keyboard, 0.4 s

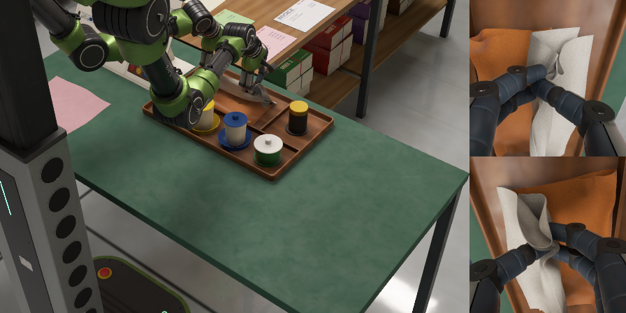R 50 1313 1739, 0 100 0, -64 -1 -77, 0, tips 0 -4 140, 12 5 143, -12 7 144. L -71 1313 1843, 0 100 -1, 63 1 78, 0, tips 0 -7 141, 12 -9 146, -12 -17 144. Base. Camera 2168, 0 67 74, 100 1 0

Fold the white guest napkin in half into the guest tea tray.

R> a11 f14 s12 L> a10 f14 s13
